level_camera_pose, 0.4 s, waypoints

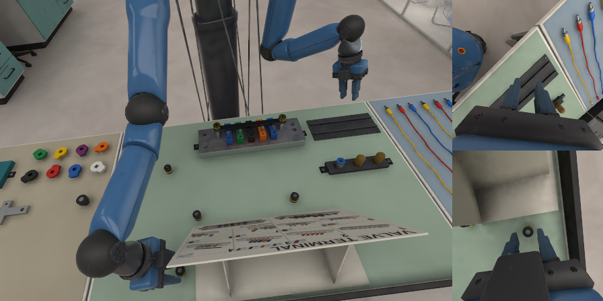R -174 614 101, 30 95 4, 11 0 -99, 40. L 400 571 648, 24 94 -24, 66 -34 -67, 31. Base. Camera 659, -6 80 60, 100 7 0
R457653275530595504511500401040 L600643412524594476566466433031 B500500500

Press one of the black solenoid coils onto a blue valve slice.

R458659275
